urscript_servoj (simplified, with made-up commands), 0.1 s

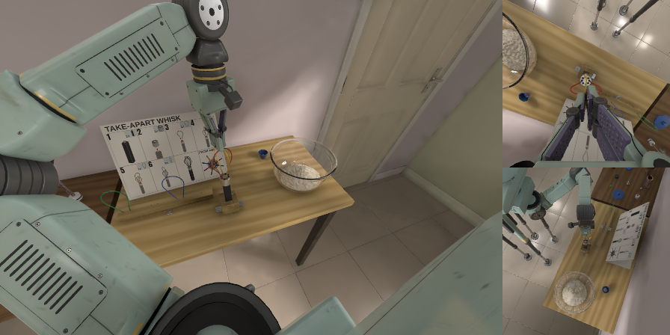R joints -41 115 59 104 55 111 87, 588 -125 295, -1 1 -100, -28 96 1, 2. Torso joints 609. Base. Camera 230 -37 544, 65 -33 -69, -45 -89 0
servoj([-0.7196, 2.0115, 1.0282, 1.8214, 0.9674, 1.9388, 1.5178])
rq_move(250)
set_torso([0.609])
set_base([0.000, 0.000, 0.0000])

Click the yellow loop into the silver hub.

servoj([-0.7246, 2.0099, 1.0367, 1.8317, 0.9697, 1.9271, 1.5193])
rq_move(255)
set_base([0.000, 0.000, -0.0003])
